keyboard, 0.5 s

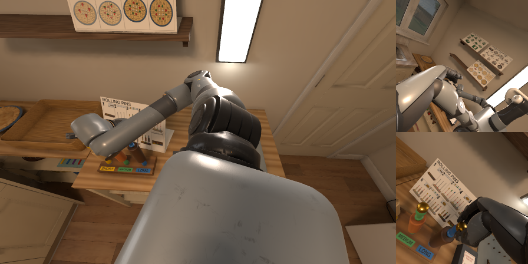R -312 512 344, 0 100 -1, 2 1 100, 19, tips 16 29 123, 25 63 124, 6 64 124, -14 43 56. L -206 -1 -314, 55 24 80, 82 1 -57, 96, tips 17 13 122, 29 -106 123, 6 -107 125, -18 -107 121. Base. Head -71 54. Camera 834, 0 81 59, 100 0 0

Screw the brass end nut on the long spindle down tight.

R> q2 z4 thumb -3 -21 6 index 1 12 3 middle 0 12 4
